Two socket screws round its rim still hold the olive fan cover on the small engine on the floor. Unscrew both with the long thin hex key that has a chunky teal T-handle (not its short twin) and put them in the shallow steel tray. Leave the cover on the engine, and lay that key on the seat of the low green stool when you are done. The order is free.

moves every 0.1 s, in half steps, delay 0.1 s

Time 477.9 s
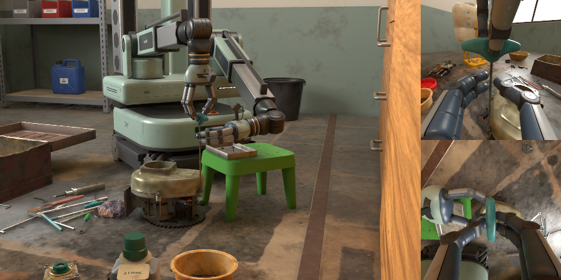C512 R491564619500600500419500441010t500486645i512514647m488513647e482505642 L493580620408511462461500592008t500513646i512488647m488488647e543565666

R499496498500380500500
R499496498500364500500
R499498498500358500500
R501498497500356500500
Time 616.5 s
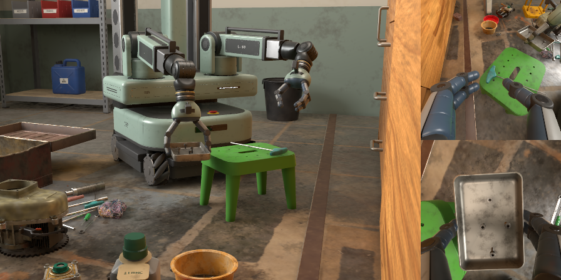C512 R478594629505596473401500484104t500437645i512559647m488559647e466533668 L564564672467568435411500546040t500529645i512472647m488472647e569522731

R415548436498524501500
R420558436498524501500
R423562439500522500500
R426568441500522500500
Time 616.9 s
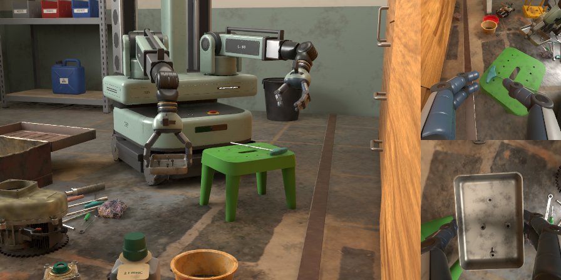C512 R466601620501596472400500496104t500437645i512559647m488559647e459538661 L564564672467568435411500546040t500529645i512472647m488472647e569522731

R428568440500522500500
R428570440498522501500
R428570440499522503500
R428572442501522502500
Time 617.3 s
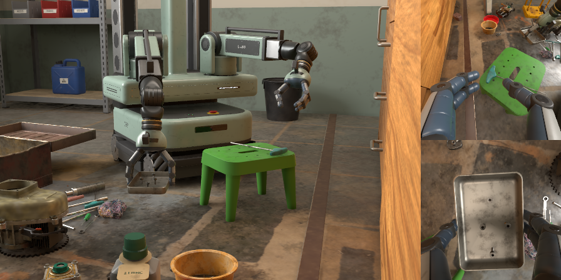C512 R453613610498596473400501509104t500437645i512559647m488559647e451548651 L564564672467568435411500546040t500529645i512472647m488472647e569522731

R431570443500520500500
R432570445500520500500
R440568450498518501500
R450566459498516501500
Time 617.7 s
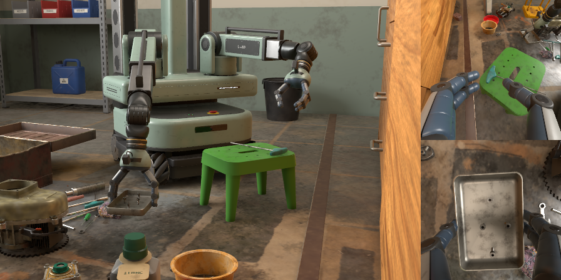C512 R440627599494596474402500522104t500437645i512559647m488559647e442561638 L564564672467568435411500546040t500529645i512472647m488472647e569522731

R463562469498512501500
R472558478500508500500
R481550484
R488542490500504500500
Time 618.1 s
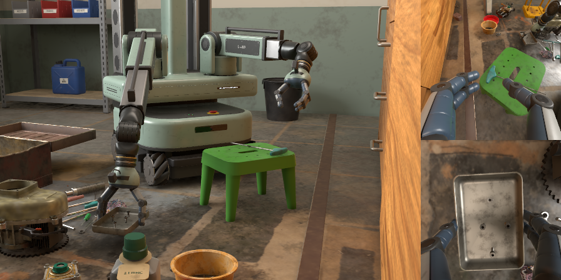C512 R435636594492596474404500528104t500437645i512559647m488559647e439568634 L564564672467568435411500546040t500529645i512472647m488472647e569522731

R493532494
R496522495
R497512497
R497506499
